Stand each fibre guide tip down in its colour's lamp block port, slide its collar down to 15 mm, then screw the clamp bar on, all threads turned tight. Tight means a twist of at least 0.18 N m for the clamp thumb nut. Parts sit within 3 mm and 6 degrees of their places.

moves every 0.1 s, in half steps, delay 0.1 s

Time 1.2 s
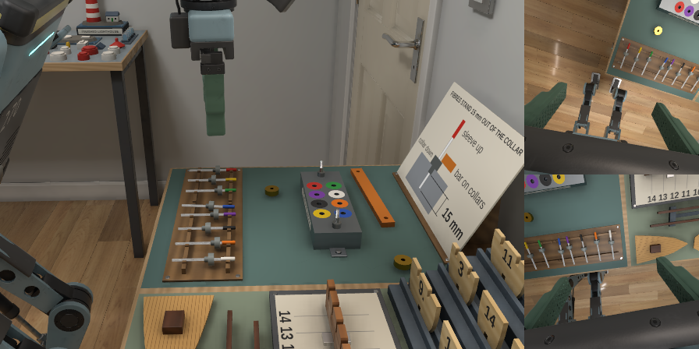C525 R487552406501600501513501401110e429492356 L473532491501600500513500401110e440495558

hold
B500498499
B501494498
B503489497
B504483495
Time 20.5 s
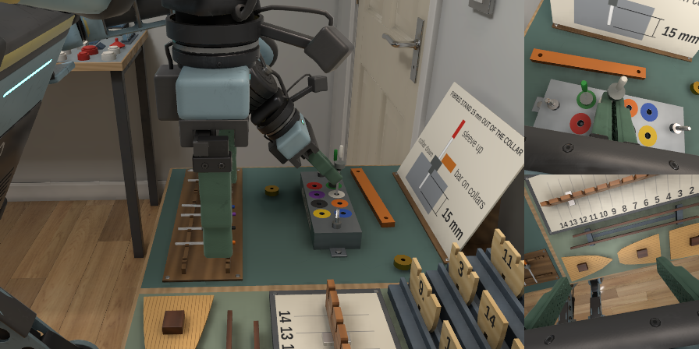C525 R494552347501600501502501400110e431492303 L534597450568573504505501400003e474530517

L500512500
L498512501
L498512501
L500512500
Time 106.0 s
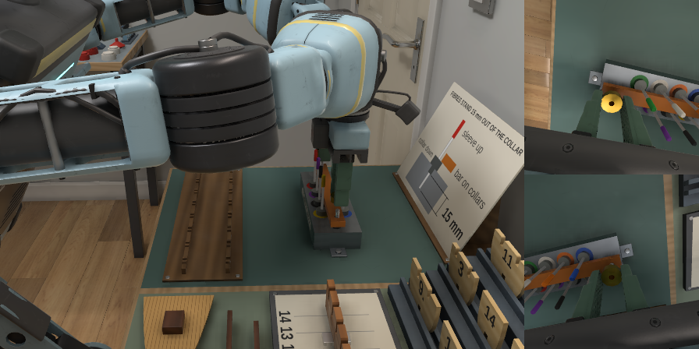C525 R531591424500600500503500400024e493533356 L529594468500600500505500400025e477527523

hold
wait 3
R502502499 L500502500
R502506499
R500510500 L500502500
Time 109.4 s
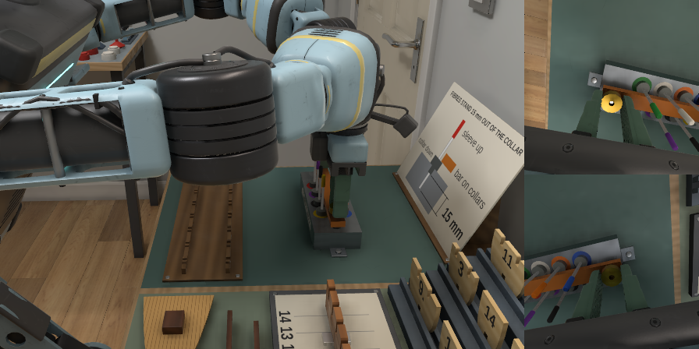C525 R531596424500600500503500400024e494536356 L529597468500600500505500400025e478529523

hold
R502504499500532500500 L500504500500546500500
R502504499500566500500 L500504500500592500500e501510504
R502504499500580500500 L500504500500610500500
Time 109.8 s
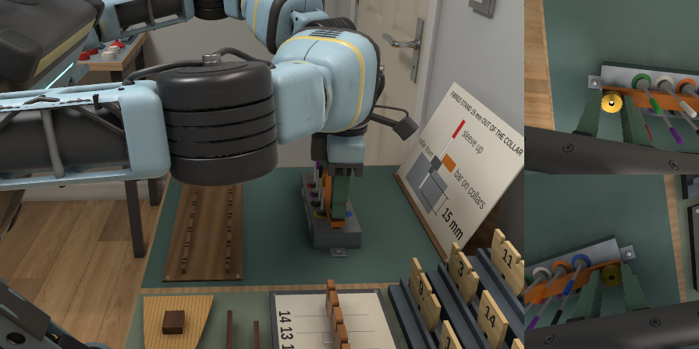C525 R531596424500600500473500404024e494536356 L529597468500600501463500407025e478530523

R502504499500580500500e498490501 L502504499500612500500e503508503
R502504499500580500500 L502504499498612501500
R502504499498580501500 L502504499498612501500e501510502
R502504499498580501500 L500504500497612499500
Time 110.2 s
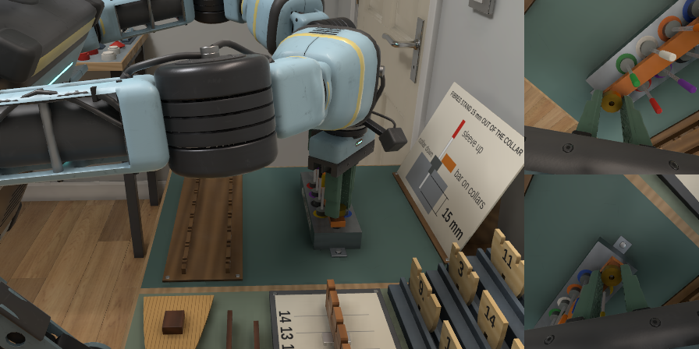C525 R531596424500600500424500435024e494534357 L529597468500600501407500463025e478532524

R502504499499580498500 L500504500498612501500e501508502
R500504500499580498500e498488501 L500504500498612501500
R500504500500580500500 L500504500500612500500
R500504500500580500500 L500504500500612500500
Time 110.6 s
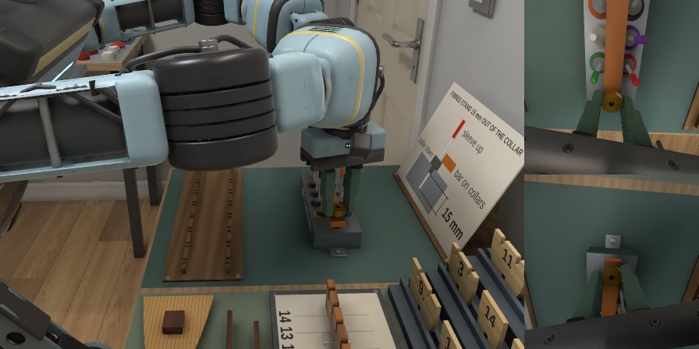C525 R531596424500600500402500481024e493532357 L529597468500600501406500533025e478533524

R500504500498574501500 L500504500498604501500e501508502
R500504500498548501500 L500504500498566501500
L500504500500524500500
R500504500500502500500
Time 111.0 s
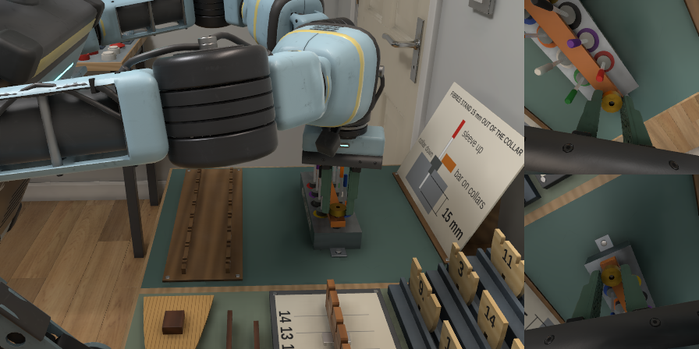C525 R531596424500600500401500517024e493532357 L529597468500600501433499574025e478534524

hold
R500500500500500500500 L500500500500500500500
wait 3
R500500500500500500510 L500500500500500500510
R500500500500500500509 L500500500500500500509
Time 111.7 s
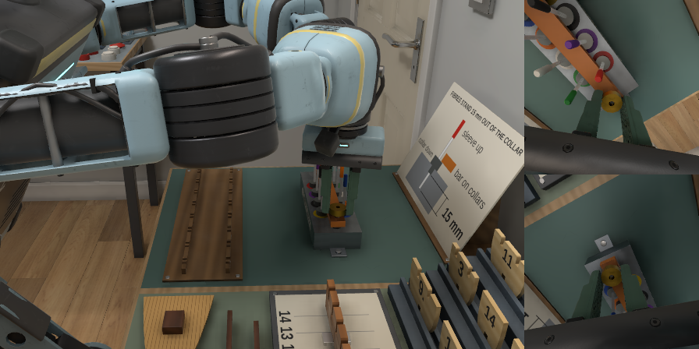C525 R531596424500600500401500517024e493532357 L529597468500600501434499575025e478534524

hold
hold
R500500500500496500500 L500500500500496500500
R500502500500462500500 L500502500500462500500
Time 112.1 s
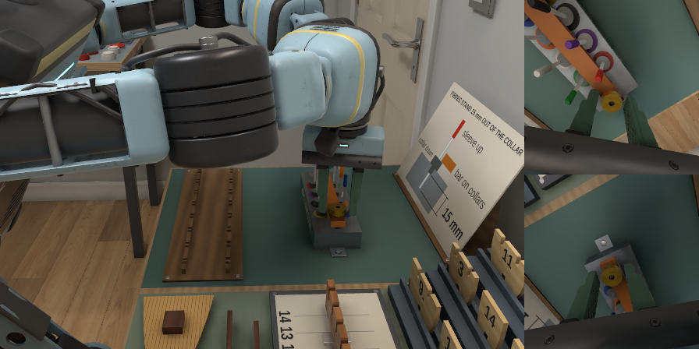C525 R531596424500600500401500517033e493532357 L529597468500600501433499575034e478534524

R500504500500418500500 L500502500500420500500
R500504500500392500500e502510499 L500502500500398500500e499492498
R501502502500388500500 L502500499500392500500
R503500501500388500500 L500498500502390499500
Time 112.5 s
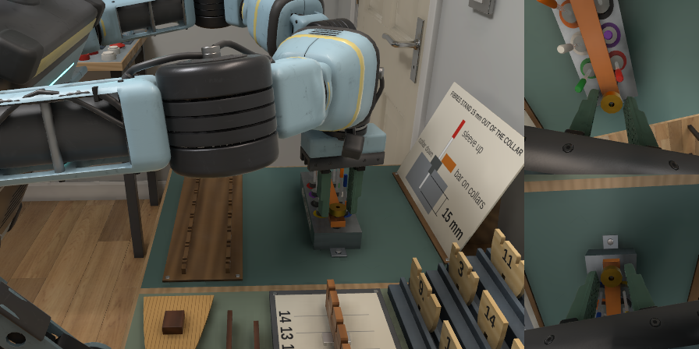C525 R531596424500600500409500458033e494535357 L529597468500600500403500526034e478533524

R500502500501388502500e499506498 L500500500501390502500e500488500
R500500500501388502500 L500500500500392500500
R500500500500386500500 L500500500502390499500
R500500500500388500500e499504498 L500502500501390502500e502490499
